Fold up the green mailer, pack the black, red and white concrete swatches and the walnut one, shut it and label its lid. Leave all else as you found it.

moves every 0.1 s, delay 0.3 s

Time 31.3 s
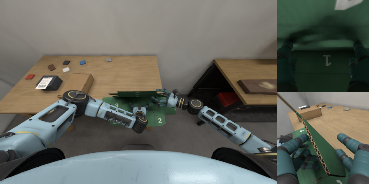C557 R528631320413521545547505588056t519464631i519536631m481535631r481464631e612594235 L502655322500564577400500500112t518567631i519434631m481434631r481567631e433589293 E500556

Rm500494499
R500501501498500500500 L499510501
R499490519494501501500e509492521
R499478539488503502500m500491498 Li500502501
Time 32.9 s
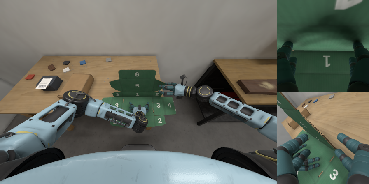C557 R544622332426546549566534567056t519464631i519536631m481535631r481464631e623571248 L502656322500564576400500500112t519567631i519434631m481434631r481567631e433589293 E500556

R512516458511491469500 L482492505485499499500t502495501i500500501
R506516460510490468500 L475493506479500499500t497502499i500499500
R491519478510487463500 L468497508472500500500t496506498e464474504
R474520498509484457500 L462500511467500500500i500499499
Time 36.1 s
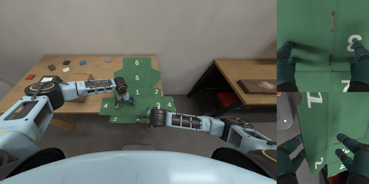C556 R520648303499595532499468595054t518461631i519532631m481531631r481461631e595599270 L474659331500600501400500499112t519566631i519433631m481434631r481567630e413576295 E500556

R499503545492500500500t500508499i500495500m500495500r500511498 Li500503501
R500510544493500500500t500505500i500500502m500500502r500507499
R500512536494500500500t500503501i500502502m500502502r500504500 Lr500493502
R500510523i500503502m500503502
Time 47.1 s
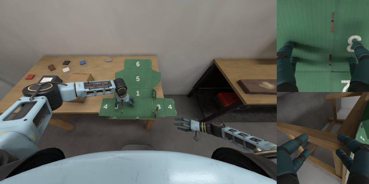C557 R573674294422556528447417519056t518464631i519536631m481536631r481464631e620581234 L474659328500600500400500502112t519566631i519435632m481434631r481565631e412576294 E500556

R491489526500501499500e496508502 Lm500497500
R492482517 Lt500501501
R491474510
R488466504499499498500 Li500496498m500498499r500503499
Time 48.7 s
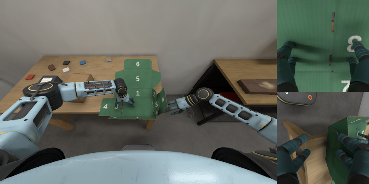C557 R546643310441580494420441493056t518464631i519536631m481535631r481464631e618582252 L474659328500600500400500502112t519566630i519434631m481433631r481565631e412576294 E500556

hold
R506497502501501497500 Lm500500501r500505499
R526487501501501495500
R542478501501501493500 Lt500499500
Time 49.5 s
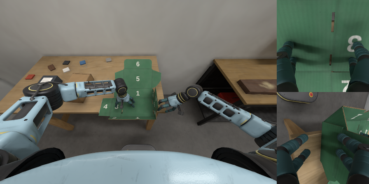C557 R544642313446584496416445494056t518464631i519536631m481536632r481464631e618581253 L475659328500600500400500502112t519566631i519434632m481433631r481566632e412576294 E500556

R541463499500506475500m500499499 L497513498r500504498
R530472499500505479500 Lt500498501
R517483500500503487500 Li500499499
Lt500497501i500499500
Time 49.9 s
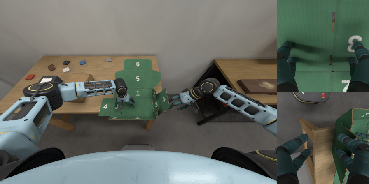C557 R562630312465594499406465498056t518464631i519536631m481537631r481464631e623570250 L474659328500600501400500502112t519567631i519431630m481433631r481566631e412576294 E500556

Li500500501
hold
Li500501501m500502501
R490499502501494499500t500491500i500510500m500510500r500490500 L497510499t500489501i500512501m500511501r500491500
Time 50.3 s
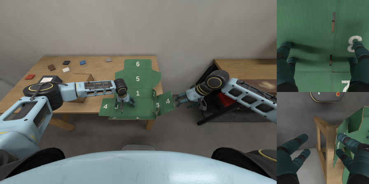C557 R567626312476597500403476501056t518464631i519536631m481536631r481464631e624567250 L474659328500600501400500502112t518567631i519431630m481433631r481566631e412576294 E500556

R468495507505477496500t500479500i500522500m500521500r500478500 L497503499t500487500i500515501m500513500r500488500
R446491512509460494500t500480500m500521500r500479500e473539543 L496494498499497500500t500486501m500514501r500487501
R432489516510449492500 L494482497499492498500t500485501i500516501m500516501r500485501
R427491517510444491500 L492471495499483497500t500486501i500514501m500515501r500486501e483486496
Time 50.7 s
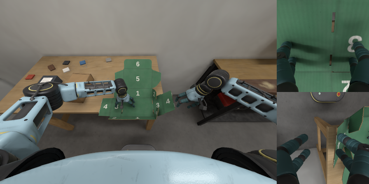C557 R566626312477597500403477497064t518459631i519540632m481540631r481460631e622570252 L474659328500600500400500502112t518565630i519432630m481434630r481565630e412576294 E500556

R427498516509443491500 L490462492498471495500t500488500i500513500m500513500r500488500
R428506515508442492500m500501500 L488461488497461493500t500488500i500513500m500513500r500488500
R430516516507442492500 L484465483495455492500t500496500i500512500m500511500r500489500
R436527515505444492500 L479474476493453492500t500495500i500505500m500505500r500495500
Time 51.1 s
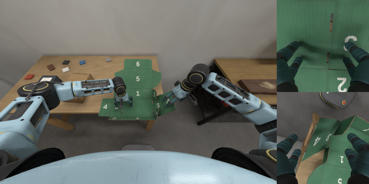C557 R545623316486599499419487443098t518442631i519557631m481558631r481443631e608583270 L473653326502600499400502490081t518547631i519450631m481451631r481549631e407573290 E500556

R449542512504449493500 L476485470491453492500i500505500m500504500r500495500
R465556507502459494500 L474493466490453492500t500491499i500512499m500512499r500488499
R481566502502474497500 L474498463489453493500t500498500i500502500m500502500r500498500e465494462
R493567500 L475499462488454493500i500500501e467491460
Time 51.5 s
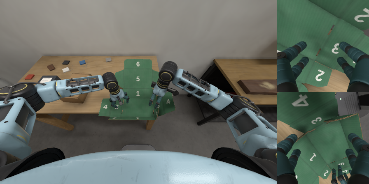C557 R521631322497600499477498403099t518442631i519557631m481558631r481442631e589586286 L467642319513599497422509438060t518538631i519461631m481462631r481539631e396570283 E500556

R499559498 L476500462487454494500i500497500r500503500
R502548498 L477502464488458494500
R502536498 L481506467492465495500i500499500
R502525499 L486512471500475495500
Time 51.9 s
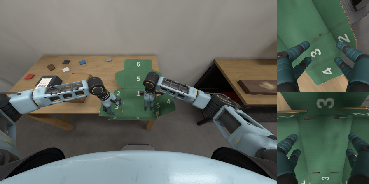C557 R516649323501600500500500400099t518442631i519557631m481558631r481442631e582591286 L460641309523597495459505409054t518535631i519465631m481465631r481535631e384568269 E500556

R502515499 L492518478512486495500
R502512498500501500500 L496521488522494495500
Rt501500500 L498520500530499494500
L499515506530502494500
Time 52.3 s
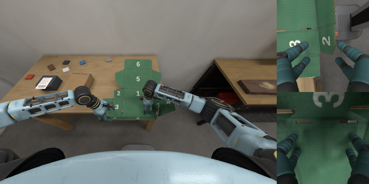C557 R516659324500600500500500400100t518442631i519558631m481559631r481442631e581594285 L453645298531595502498502400056t518536631i519464631m481464631r481536631e377565257 E500556

Rm500499500 L500508505521502495500
L501502503511502497500
Rm500499501r500500501
Rt500500501
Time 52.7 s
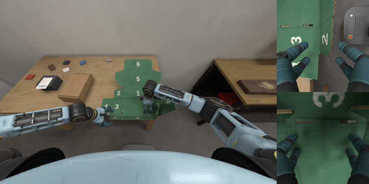C557 R516659325500600500500500400100t518442631i519558631m481559631r481442631e581594286 L453650299536589528500530405056t518536631i519464631m481464631r481536631e375564250 E500556

Ri500500501
Rm500498501
R502512499
hold
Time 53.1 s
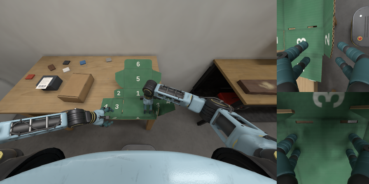C557 R516659325500600500500500400100t519442631i519558631m481559631r481442631e581594286 L453650300538586533500536407056t518536631i519464631m481464631r481536631e375564249 E500556

L501501503
hold
hold
Rr500499500
Rm500497501
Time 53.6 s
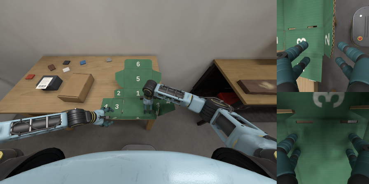C557 R516659325500600500500500400100t519442632i519558631m481559631r481442631e581594286 L453650300538586533500536407056t518536631i519464631m481464631r481536631e375564249 E500556

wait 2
Rt500500499 L499498510499500500500
L498494524497501499500
L498494537495501498500
L500497543492502496500
Rm500496501 L504502544491502496500
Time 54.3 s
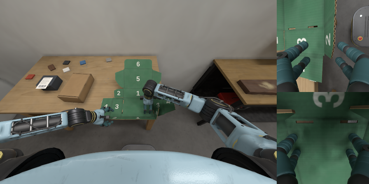C557 R516659325500600500500500400100t519442631i519558631m481559631r481442631e581594286 L453650302538587533499536407056t518536631i519464631m481464631r481536631e375565250 E500556

Rr500499500 L509506543490501495500e515511536
L517507539490500497500
L526506533490500498500
Rt500499501 L533503521491500499500
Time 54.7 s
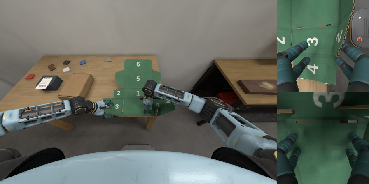C557 R516659325500600500500500400100t519442631i519558631m481559631r481442631e581594286 L453650316543588523498526403057t518537631i519464631m481464631r481536631e378567259 E500556

Rr500499500 L538498509491500500500t500498500
L539496495491500500500
L537496485491499500500
L534501477491500500500
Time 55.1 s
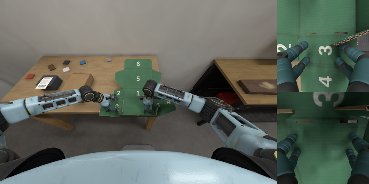C557 R516658325500600500500500400100t519442631i519558631m481559631r481442631e581594286 L461651324544589514499516401057t518537631i519464631m481464631r481536631e386572271 E500556

Rm500495501 L530506472490500500500
L522508476491500500500
L513505485
L495498502501500500500
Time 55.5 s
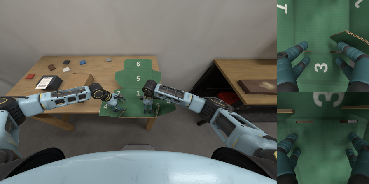C557 R516658325501600500500500400100t519442631i519558631m481559631r481442631e581594286 L474650318544590503499504400055t518535631i519464631m481464631r481536631e390574276 E500556

Rt500500499 L476490519509500500500t501501499
L457488523514500500500e476481477
L444492515516500500500
L440497513508500502500t500501500
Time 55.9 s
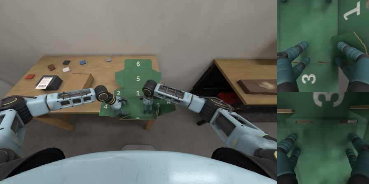C557 R516658325501600500500500400100t519442631i519558631m481559631r481442631e580594286 L474650316544590502499503400055t519535631i519464631m481464631r481536631e390575276 E500556

L443500522495500503500
L449500538481500505500
L454499553471500506500t499500501
Rt500501500 L463500558469500505500
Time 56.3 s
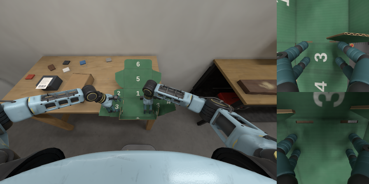C557 R516659325500600500500500400100t519442631i519558631m481558631r481442631e581594286 L458649321544589513499515401056t519536630i519464631m481464631r481536631e382569267 E500556

Rt500501501m500495502 L472504558472500504500
L487509549480500503500
L503515537
L520514522
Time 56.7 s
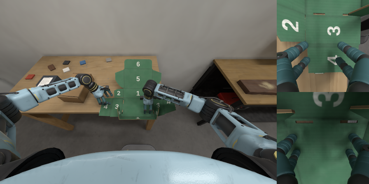C557 R516659325500600500500500400100t519442630i519558631m481558631r481442631e581594286 L442649337538591486499485401056t518536631i519464631m481464631r481536631e395572282 E500556

L534509509
Rr500498500 L535500494500500499500e502499502
L528490480500499496500
Rm500494501 L518486468500498493500
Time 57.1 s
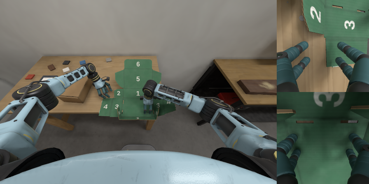C557 R516659324500600500500500400100t519442631i519559631m481559631r481442631e581594285 L444654348537589473499472404056t518536631i519464631m481464631r481536631e412576293 E500556

L511486459500497490500
Rt500500501i500499500 L513488458496497490500
L520487461492497491500
L530488472488498494500i500503500
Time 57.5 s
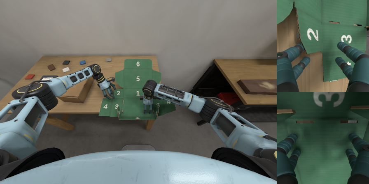C557 R516659324500600500500500400100t519442631i519558631m481558631r481442631e581594285 L451650342541588475499473404057t518536631i519463631m481464631r481536631e402574288 E500556

Rm500494502 L538489484487499497500
Rt500501500 L542493499489500499500
L543499512495501500500e533504522
L541507519504501500500i500502499e530504518
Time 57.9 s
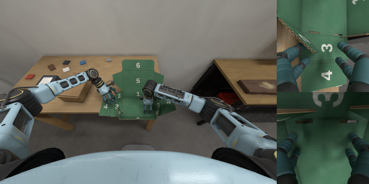C557 R516659325501600500500500400100t519441632i519558631m481558631r481441631e581594286 L460646329550581468500463407056t518536631i519463631m481464631r481536631e399575285 E500556

Rm500494502 L537516521513500500500e522505512
L528517516514500500500
L516512509510500500500i500499500
L500500501500500500500
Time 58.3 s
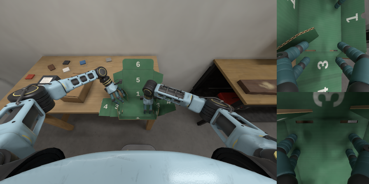C557 R516659325500600500500500400100t519442631i519558631m481558631r481442631e581594285 L473647334549581468499463407054t518536631i519466631m481464631r481536631e408577291 E500556

L484488494490500500500i500498501
Rt500501500 L470482490486500500500i500497501
L461484487489500500500
L456492490497500500500
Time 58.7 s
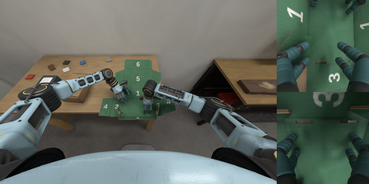C557 R516659325500600500500500400100t519442631i519558631m481558631r481442631e581594286 L476648335549582471499467406054t518536631i519466631m481464631r481536631e409577291 E500556

L455501497505500500500
Ri500499501 L452501495508500500500e467490477
L448494486
L446488472510505496500
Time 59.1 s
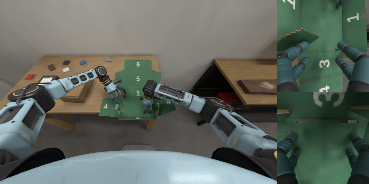C557 R516659325500600500500500400100t519442631i519558631m481558631r481442631e581594285 L464644332550579465499460408056t518536631i519464631m481464631r481536631e402575287 E500556

Rm500493502 L449488460518512489500
L453492452530520483500
Ri500499501 L458497447539526479500
L462504445547530479500
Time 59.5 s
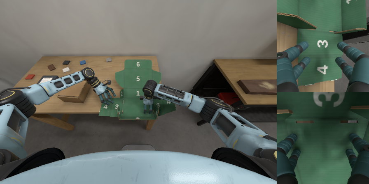C557 R516659325500600500500500400100t519442631i519558631m481558631r481442631e581594285 L445642325552582474494474404056t518536631i519464631m481464631r481536631e387570274 E500556

L465512446551530481500
L471524452553528485500
L478537460553526489500
Rr500500501 L486541471548521493500
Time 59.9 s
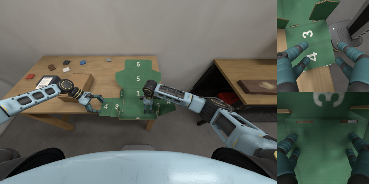C557 R516659325500600500500500400100t519442631i519558631m481558631r481442631e581594286 L434642310564576492467518407056t518536631i519464631m481464631r481536631e375562249 E500556

L491534481535514497500
L496524490523509499500
L498516494515506500500
L501513496511505500500
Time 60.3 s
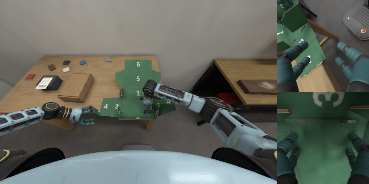C557 R516659325500600500500500400100t519442631i519558631m481558631r481441631e581594286 L427654297575564516451570449056t518536631i519464631m481464631r481536631e373560242 E500556

L501512497510504500500e502511498
L500512496510503500500e502516488
Rr500501500 L499513495511503500500e502516485
L498513494511503500500e503518485
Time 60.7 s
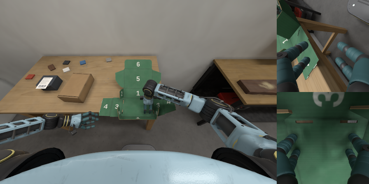C557 R516659325500600500500500400100t519442631i519558631m481558631r481441631e581594286 L426658295577561520449577462056t518536631i519464631m481464631r481536631e374562243 E500556

Rt499501501 L498513495511503500500e503516487
L498516497510502500500e505520488
L499527499507502500500e510533487
L500536502e516542488
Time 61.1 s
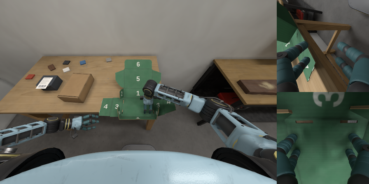C557 R516659325500600500500500400100t519442631i519558631m481558631r481442631e581594286 L426663294578558525448582475056t518536631i519464631m481464631r481536631e375568238 E500556

L501530502e514535492
Rt500501500 L501518502
Rr500501500
Ri500500499
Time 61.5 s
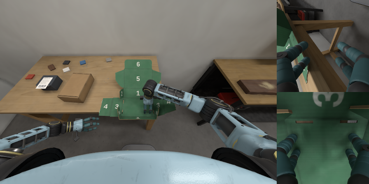C557 R516659325501600500500500400100t518442631i519558631m481558631r481442631e581594286 L425672293579555527448583482056t518536631i519464631m481464631r481536631e379580235 E500556

hold
hold
L503499508
Ri500500501 L506499520500499501500e505511501
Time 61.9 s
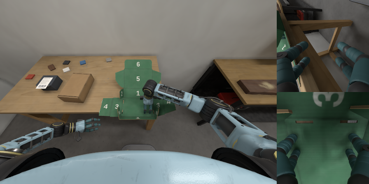C557 R516659325500600500500500400100t518442631i519558631m481558631r481442631e581594286 L425674294578556527447583482056t518536631i519464631m481464631r481536631e379581234 E500556

L508496527e507513501
Rr500502501 L509491527e505509502
L509483520
L509475512
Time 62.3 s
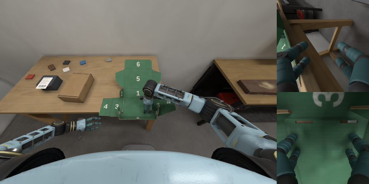C557 R516659325500600500500500400100t518442631i519558631m481558631r481442631e581594286 L427673298578556527447583481056t518536631i519464631m481464631r481536631e381584235 E500556

L511467506500501502500
L516460503499502504500
L522455504498509508500
L527452506497518513500
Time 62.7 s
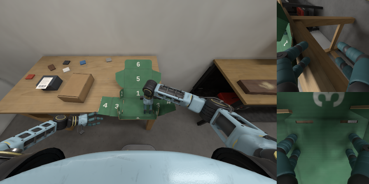C557 R516659325500600500500500400100t519442631i519558631m481558631r481442631e581594286 L430665303577557528446582481056t518536631i519464631m481464631r481536631e379581235 E500556

L531453510497527517500m500499500
L533456515497532521500
L536466519498529520500
L540477521499521517500
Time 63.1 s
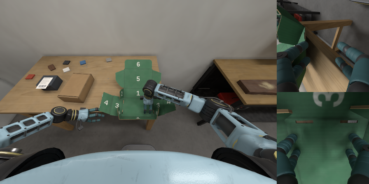C557 R516659325500600500500500400100t519442631i519558631m481558631r481442631e581594286 L439650304572568510432573492056t518536631i519464631m481464631r481536631e375569240 E500556

L543490520500511512500
L543501516
L541509512m500498501
L539513509500499501500
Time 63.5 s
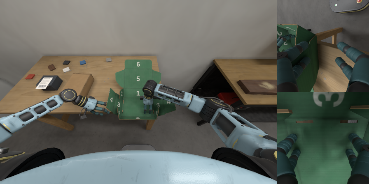C557 R516659325500600500500500400100t519442631i519558631m481558631r481442631e581594286 L449643309560580494421560508056t518536631i519464631m481465631r481536631e379578249 E500556

L530512507
L518509504
L498500503500499502500
L477489501500499504500m500501500
